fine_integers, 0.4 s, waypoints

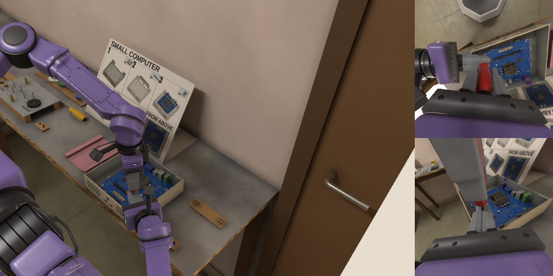R 413 -109 89, 39 87 -31, 91 -41 0, 4. L 413 -111 155, 0 -2 -100, 51 86 -2, 29. Base. Camera -56 -701 974, 60 45 -66, 65 -75 8
41261,-10887,8921,-17878,-11477,-12971,436,41294,-11085,15462,-8241,-30315,266,2923,0,0,0

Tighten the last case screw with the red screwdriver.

41363,-11054,8908,-17979,-11481,-12975,635,41265,-10959,15424,-7705,-30382,99,3772,23,-1,1
